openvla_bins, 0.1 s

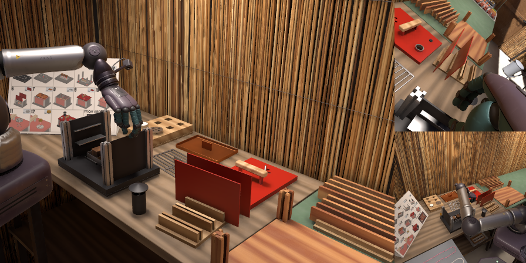R -196 0 1231, 1 93 37, 76 23 -61, 20, tips 15 29 124, 24 64 126, 6 64 126, -10 40 66, -22 39 60. Base. Camera 654, 2 -92 -39

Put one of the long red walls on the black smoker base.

136 128 124 128 116 123 54 128 128 128 128 128 128 128 128 128 128 128 128 128 128 128 128 128 128
